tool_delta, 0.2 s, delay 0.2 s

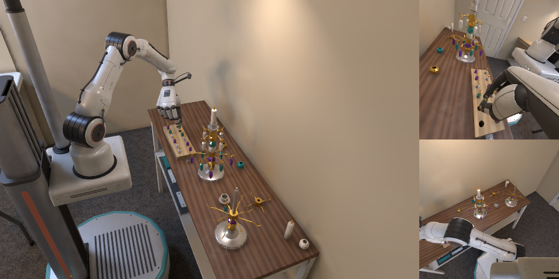R -145 854 1279, 23 97 -7, -15 -4 -99, 0, tips 29 51 177, 30 83 178, 8 57 91, -14 54 84, -30 54 77. Base. Camera 945, 2 60 80, 100 -3 0

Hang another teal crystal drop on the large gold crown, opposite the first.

R517544462504497492501t500503499i500497499m499500500r500500499l501500501 B500500500
